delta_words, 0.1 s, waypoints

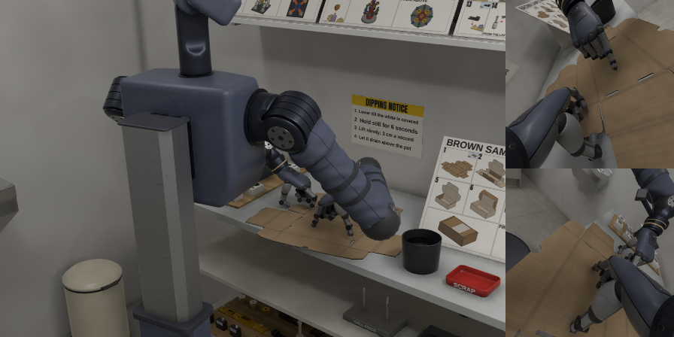R 190 866 1764, 0 100 1, -83 -1 56, 74, tips 16 -15 122, 15 104 124, 6 44 74, -10 40 66, -21 39 60. L 106 874 1927, 5 100 -2, -93 5 37, 32, tips 16 -14 108, 16 -79 107, 6 -44 75, -10 -40 66, -22 -39 60. Base. Camera 878, -2 36 93, 100 4 0

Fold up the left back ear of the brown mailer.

R right 2 down 12 near 2 tipaway 0 close 15t497508502i501501500m500500500r500500500l500500501 L right 13 up 23 near 7 tipaway 3 tipleft 9 close 3t500497498m500500500r500500500l500500500 B500500499
